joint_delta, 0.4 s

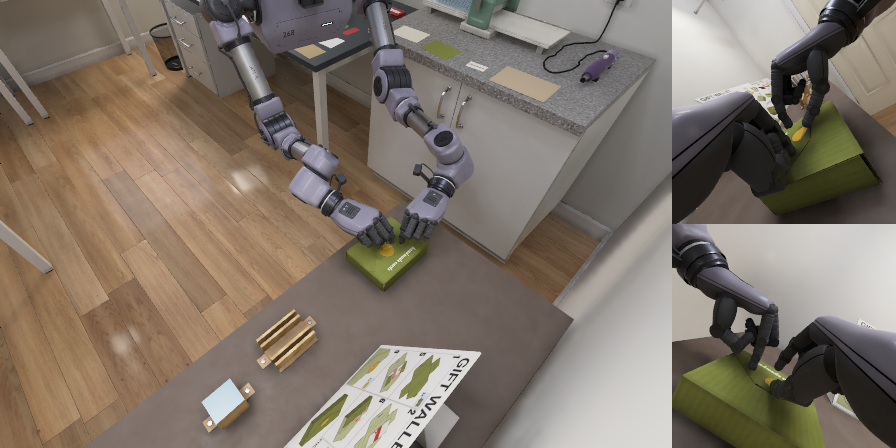R joints 25 -7 89 31 -49 -29, 692 -111 63, 50 36 -79, 74 30 60, 5, tips 16 32 125, 22 60 126, 5 44 74, -11 40 66, -27 38 60. L joints 50 -13 48 52 -62 -68, 705 -60 49, 23 -48 -85, -36 77 -53, 0, tips 21 -44 80, 20 -46 124, 5 -44 75, -11 -40 66, -27 -37 60. Torso joints 443. Base. Camera 1095 -438 765, -56 28 -78, 47 88 -2

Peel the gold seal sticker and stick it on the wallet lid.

R505499498498499502495t501506498i500500500m500500499r500500499l500500499 L496499499499500498500t501500501i500501499m500500500r500500500l500500500 B500500500
